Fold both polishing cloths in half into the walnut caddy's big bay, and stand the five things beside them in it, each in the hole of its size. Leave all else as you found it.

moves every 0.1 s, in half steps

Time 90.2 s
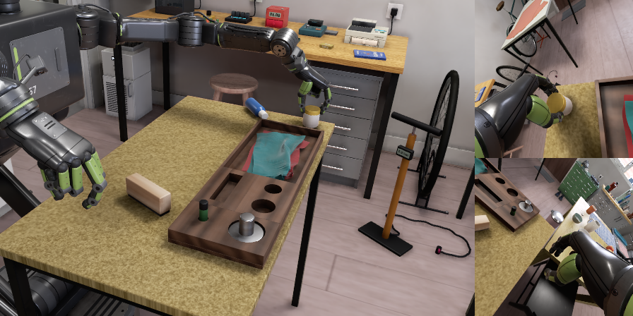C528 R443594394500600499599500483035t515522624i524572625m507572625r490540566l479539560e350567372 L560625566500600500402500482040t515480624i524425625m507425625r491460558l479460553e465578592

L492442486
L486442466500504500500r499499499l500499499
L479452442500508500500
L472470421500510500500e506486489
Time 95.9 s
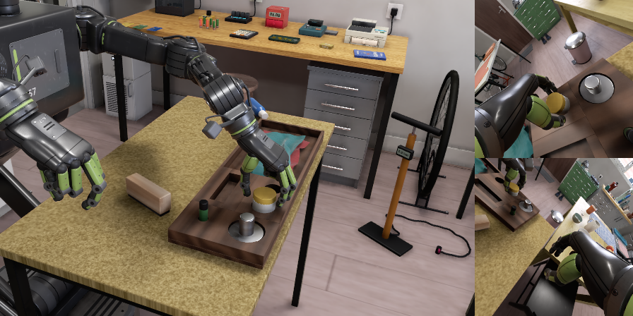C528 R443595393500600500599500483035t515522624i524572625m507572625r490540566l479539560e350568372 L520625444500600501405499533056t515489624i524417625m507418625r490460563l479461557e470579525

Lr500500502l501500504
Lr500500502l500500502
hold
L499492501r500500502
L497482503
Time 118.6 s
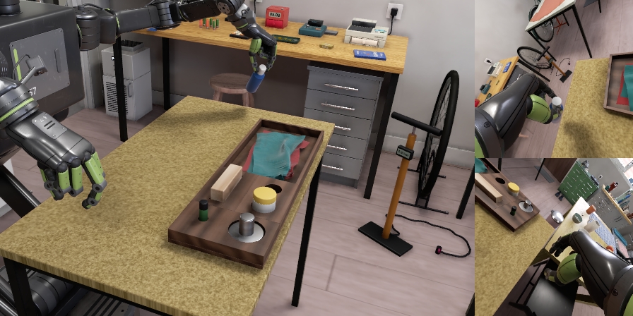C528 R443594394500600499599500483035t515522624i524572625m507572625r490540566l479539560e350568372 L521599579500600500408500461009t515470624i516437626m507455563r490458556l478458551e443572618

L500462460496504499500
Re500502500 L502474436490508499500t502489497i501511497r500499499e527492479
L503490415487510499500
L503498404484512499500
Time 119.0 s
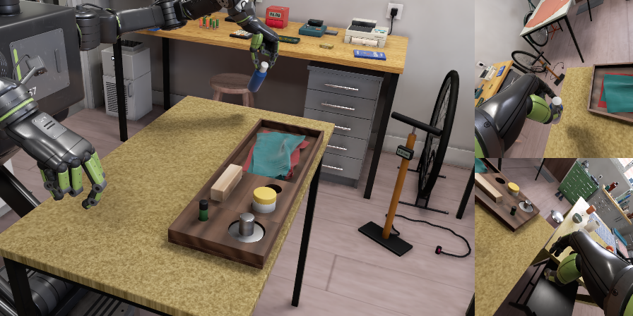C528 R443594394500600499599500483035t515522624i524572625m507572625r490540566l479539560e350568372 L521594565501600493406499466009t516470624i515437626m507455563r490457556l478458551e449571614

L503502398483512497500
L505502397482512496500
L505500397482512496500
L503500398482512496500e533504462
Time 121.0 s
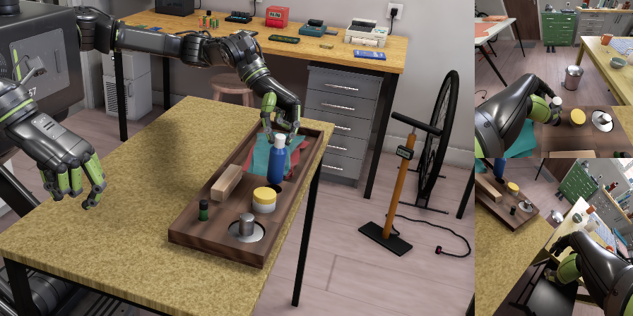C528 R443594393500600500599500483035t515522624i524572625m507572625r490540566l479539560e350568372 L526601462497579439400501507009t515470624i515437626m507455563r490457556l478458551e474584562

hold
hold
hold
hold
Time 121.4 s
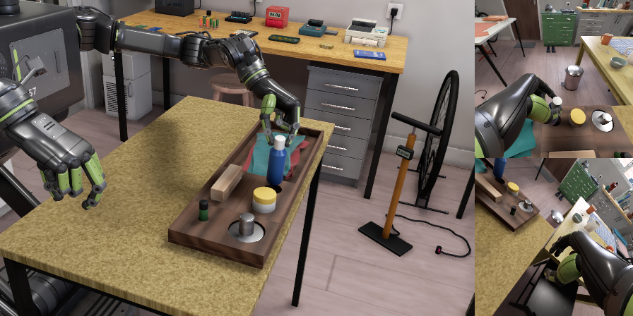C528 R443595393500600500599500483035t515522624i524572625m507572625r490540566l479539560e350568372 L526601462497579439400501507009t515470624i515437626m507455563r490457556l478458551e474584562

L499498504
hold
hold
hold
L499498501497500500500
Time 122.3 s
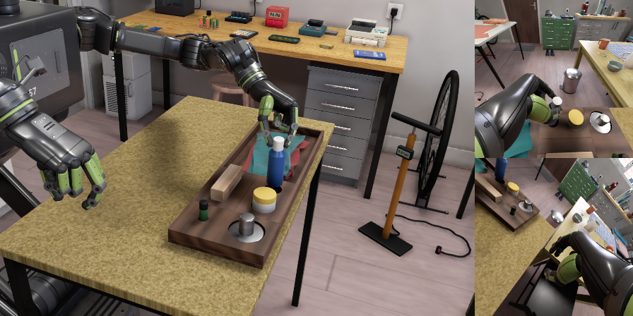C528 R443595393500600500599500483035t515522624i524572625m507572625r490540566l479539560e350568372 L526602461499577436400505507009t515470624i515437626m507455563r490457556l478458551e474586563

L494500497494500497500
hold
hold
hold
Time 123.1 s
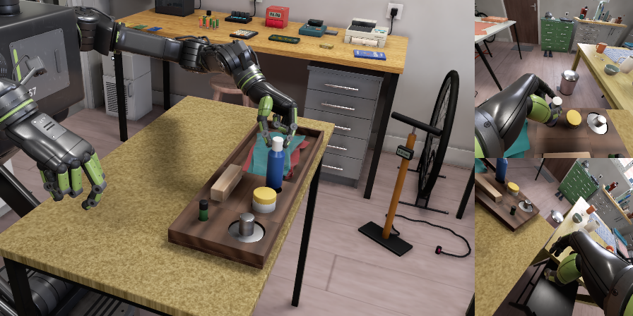C528 R443595393500600500599500483035t515522624i524572625m507572625r490540566l479539560e350568372 L525602461499573431400504507009t515470624i515437626m507455563r490457556l478458551e473588565

L500498511491500503500
L499496507493500501500
L499498504496500501500
L500498503
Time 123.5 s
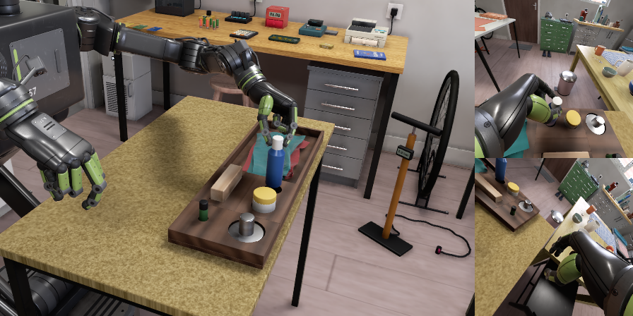C528 R443595393500600500599500483035t515522624i524572625m507572625r490540566l479539560e350568372 L525602462498570428400503506009t515470624i515437626m507455563r490457556l478458551e472590567

hold
hold
hold
L499502504497500500500
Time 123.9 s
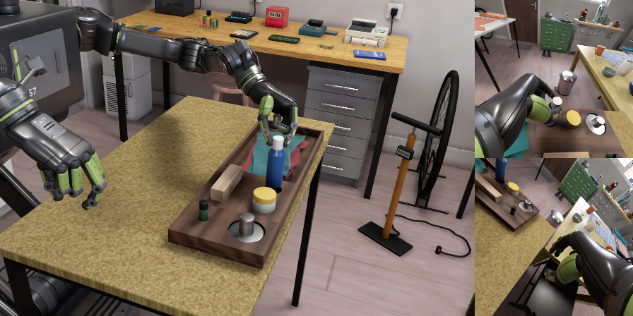C528 R443595393500600500599500483035t515522624i524572625m507572625r490540566l479539560e350568372 L526602462498569428400503506009t515470624i515437626m507455563r490457556l478458551e472590567

L499508504
L500514503497500500500
L500518503
L500522503
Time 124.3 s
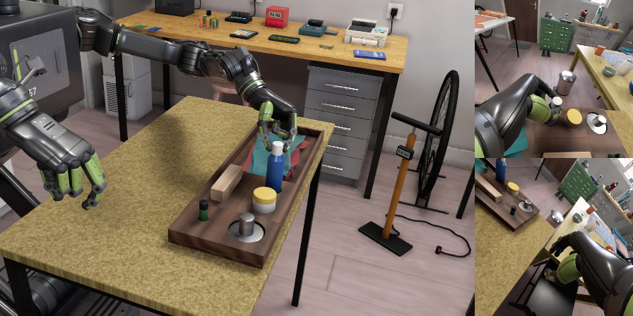C528 R443595393500600500599500483035t515522624i524572625m507572625r490540566l479539560e350568372 L526606462497568427400503506009t515470624i515437626m507455563r490457556l478458551e472592567

L500524503
L499522501
L499516501t500492498i501509498
L499508501t500497499i500503499
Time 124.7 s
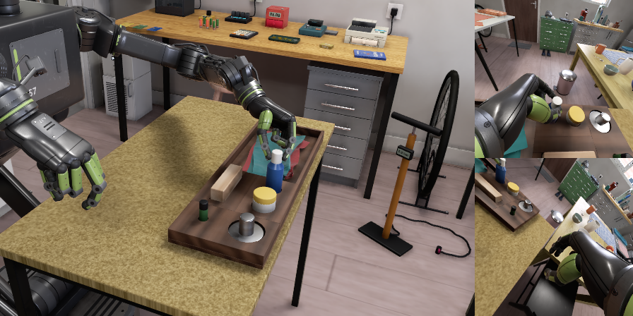C528 R443595393500600500599500483035t515522624i524572625m507572625r490540566l479539560e350568372 L526610462498568427400503507009t515470624i515436626m507455563r490457556l478458551e471595568

Lt500501500i500499500
Lt500503500i500497500
Lt500505500i500495500
Lt500506500i500494500m500501505r500502504l501502502
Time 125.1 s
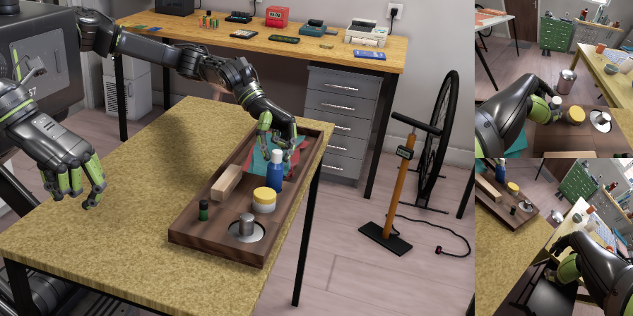C528 R443595393500600500599500483035t515522624i524572625m507572625r490540566l479539560e350568372 L526611462497568427400503506015t515474624i515432626m507455563r490457556l478458551e471595567

Lt500504500i500497500m500501506l501503503
Lt500501500m500500506r500502507l500501504
Lm499500506r500500504l500501503
Lm500500502r500500502
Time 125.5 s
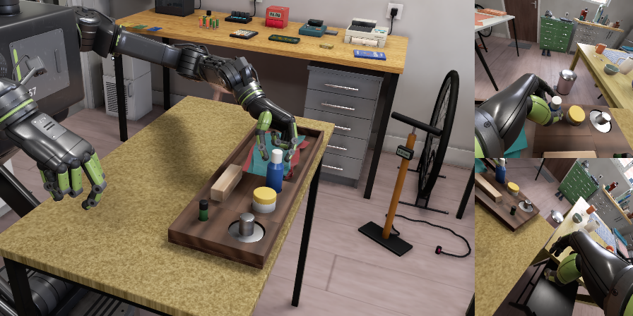C528 R443595393500600500599500483035t515522624i524572625m507572625r490540566l479539560e350568372 L526611462497568427400503506018t515476624i515430626m506456571r490459562l478461556e471595567

Lm500500502r500500502l500500502
Lm500500502l500500502
L499498504r500500502
L499496504t500506500i500495500m500500502r500500502l501500502
L500490508t500511500i500490500
L500480514
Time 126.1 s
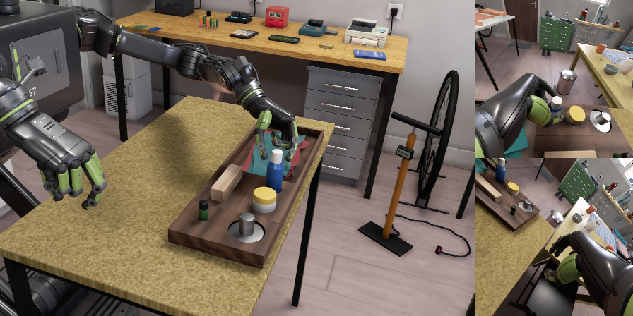C528 R443595393500600500599500483035t515522624i524572625m507572625r490540566l479539560e350568372 L526610463497568427400503506026t515481624i515425626m506456574r490459566l479461559e471595568

L500466525l500500501e503478520
L497454534t500503500i500497500
L491452540506500500500t500511500i500489500
L484456541511502500500
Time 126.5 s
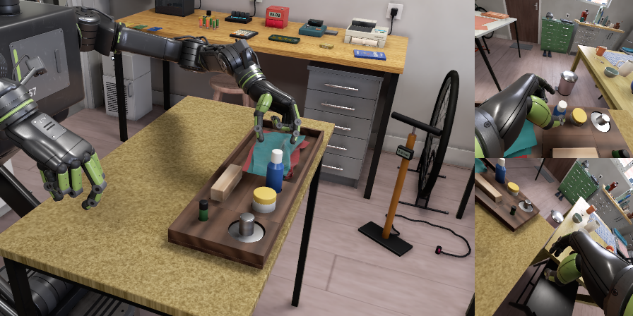C528 R443595393500600500599500483035t515522624i524572625m507572625r490540566l479539560e350568372 L525602469498569428400503506039t515490625i515416626m506456574r490459566l479461560e471590573

L477464539518502499500
L472474537525504497500
L464476538531504497500
L459476541535504499500
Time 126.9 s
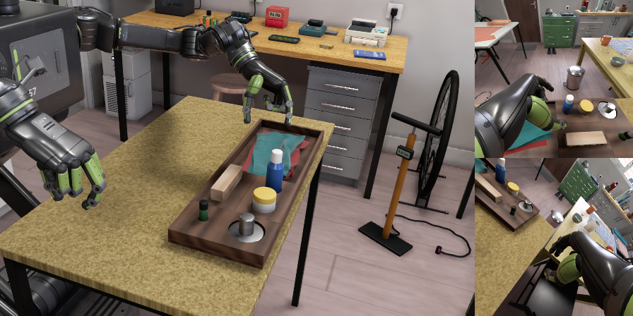C528 R443595393500600500599500483035t515522624i524572625m507572625r490540566l479539560e350568372 L519596478498581442400504509049t515497624i515410626m506456574r490459566l479461560e471582577

L457476542537504497500
L457476542537504497500e503450503
L459476541535504499500
L460476542535502499500
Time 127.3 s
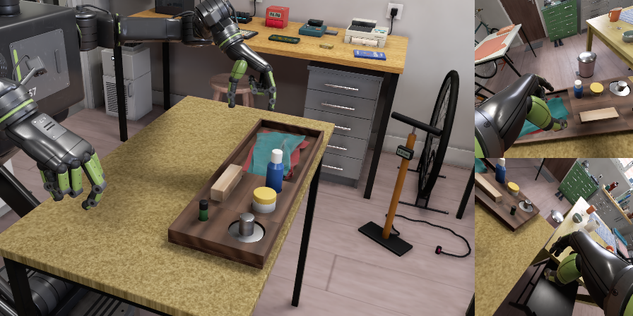C528 R443595393500600500599500483035t515522624i524572625m507572625r490540566l479539560e350568372 L510591488498594466401502513050t515497624i515409626m506456574r490459566l479461560e472573579

L459476541537504497500
L459476538534504497500
L466480534530502499500
L472484528524502499500
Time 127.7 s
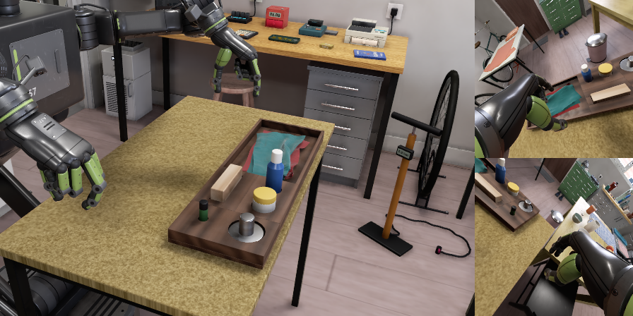C528 R443594393500600500599500483035t515522624i524572625m507572625r490540566l479539560e350568372 L502587497500600491401501515050t515497624i515409626m506456574r490459566l479461560e472565578

L480490520517502500500
L487492513511502500500
L493496507
hold
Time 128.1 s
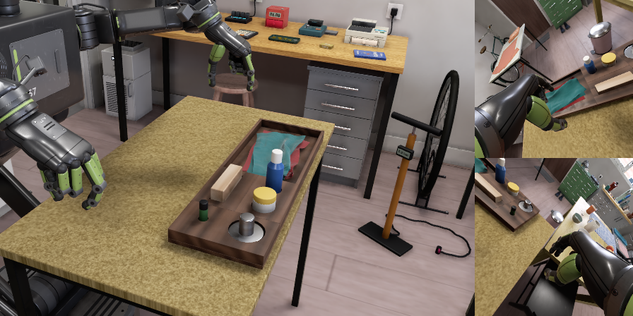C528 R443595393500600500599500483035t515522624i524572625m507572625r490540566l479539560e350568372 L499585500500600500401500516050t515497624i515409626m506456574r490459566l479461560e472563577

hold
hold
hold
hold
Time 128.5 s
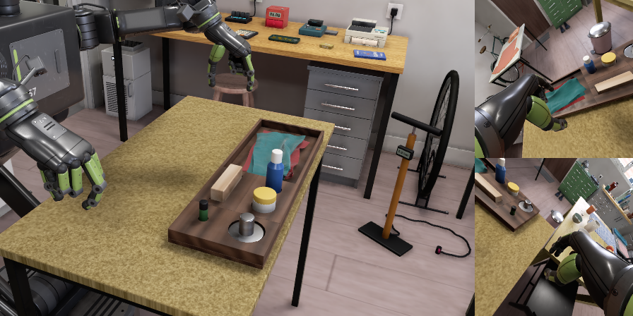C528 R443595393500600500599500483035t515522624i524572625m507572625r490540566l479539560e350568372 L499586500500600500401500516050t515497624i515409626m506456574r490459566l479461560e472563577

hold
hold
hold
hold
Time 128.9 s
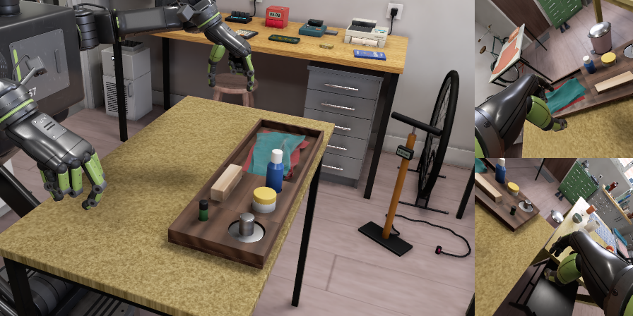C528 R443595393500600500599500483035t515522624i524572625m507572625r490540566l479539560e350568372 L499586500500600500401500516050t515497624i515409626m506456574r490459566l479461560e472563577

done
